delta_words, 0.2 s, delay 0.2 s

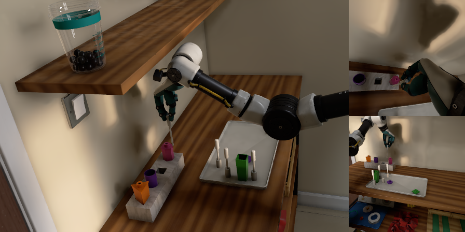R -94 536 1038, -1 99 -12, -70 8 71, 6, tips 15 34 124, 24 54 126, 7 57 125, -10 40 64, -22 39 58. Base. Camera 758, -6 46 89, 99 14 0

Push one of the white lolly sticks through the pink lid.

R left 24 up 9 away 14 cw 2 tipleft 1 close 6t500503499i499498499m500499499r500500501l500500500 B500500500
